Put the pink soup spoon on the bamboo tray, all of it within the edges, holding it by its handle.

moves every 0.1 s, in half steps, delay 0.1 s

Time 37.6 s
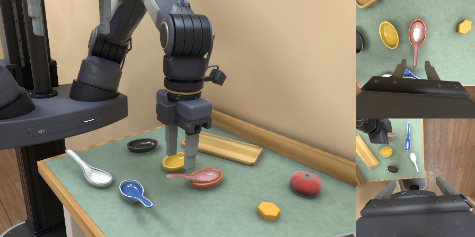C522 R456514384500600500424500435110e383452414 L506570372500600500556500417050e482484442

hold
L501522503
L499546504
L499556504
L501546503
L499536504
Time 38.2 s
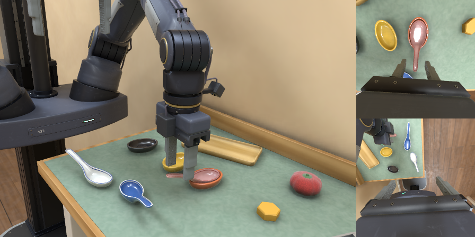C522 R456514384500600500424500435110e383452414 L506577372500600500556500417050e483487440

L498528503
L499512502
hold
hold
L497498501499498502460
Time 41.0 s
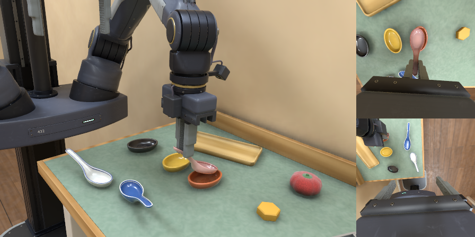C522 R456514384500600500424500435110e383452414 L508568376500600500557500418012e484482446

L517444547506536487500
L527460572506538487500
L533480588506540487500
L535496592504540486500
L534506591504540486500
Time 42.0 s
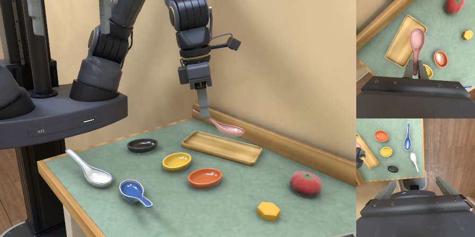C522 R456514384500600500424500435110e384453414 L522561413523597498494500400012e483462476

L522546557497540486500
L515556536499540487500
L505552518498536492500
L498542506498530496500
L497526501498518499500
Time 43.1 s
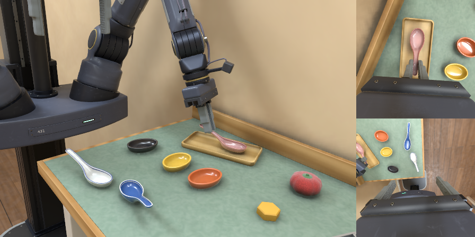C522 R456514384500600500424500435110e384453414 L527577426530594484452500412012e487463482

L499506502498498499500
L499506502
L497508501
L499498502
hold
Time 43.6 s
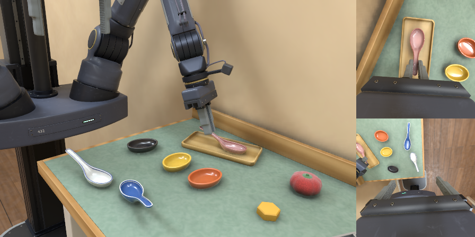C522 R456514384500600500424500435110e384452414 L527579426531594483453500412012e487463480

L499498502
hold
L497498501
hold
L497498501500500500532
hold
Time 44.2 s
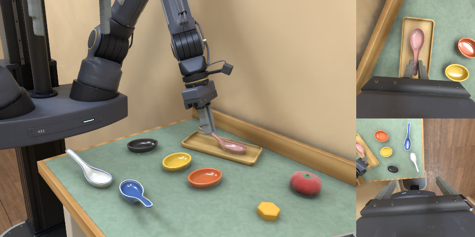C522 R456514384500600500424500435110e384453414 L527579426530594484453500412012e487463480

hold
hold
hold
hold
hold
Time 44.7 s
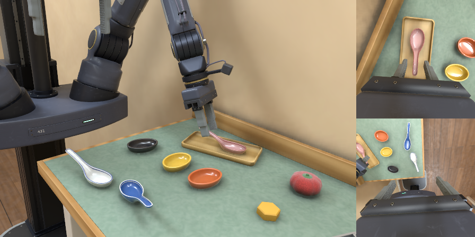C522 R456514384500600500424500435110e384453414 L527579426530594484453500412044e487463480

L495482504
L488456507
L482428510
L482414510
L488416507
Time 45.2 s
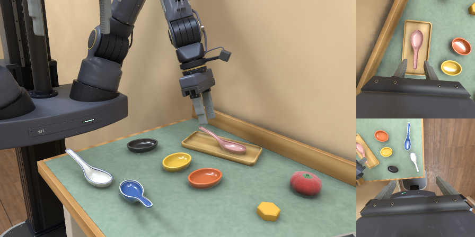C522 R456514384500600500424500435110e384453414 L525568428531594483453500412044e484460487

L493432503
L497456501
L497482501
hold
L497498501
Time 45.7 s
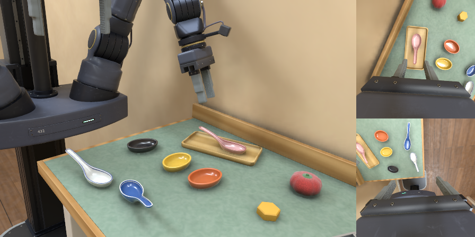C522 R456514384500600500424500435110e384453414 L524556428530594483453500412044e479456496

L499498502
hold
hold
hold
hold
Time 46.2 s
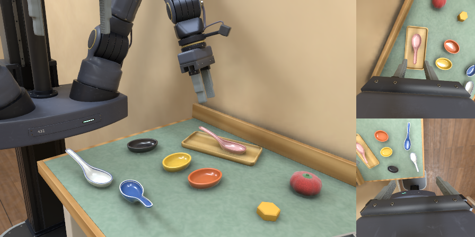C522 R456514384500600500424500435110e384453414 L524556428530594484453500412044e479456496

hold
hold
hold
hold
hold
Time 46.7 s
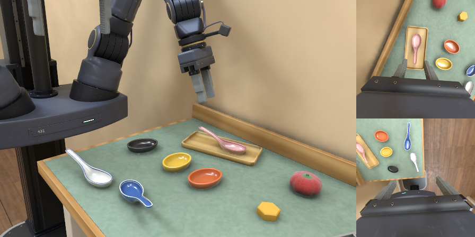C522 R456514384500600500424500435110e384453414 L524556428530594483453500412044e479456496

done
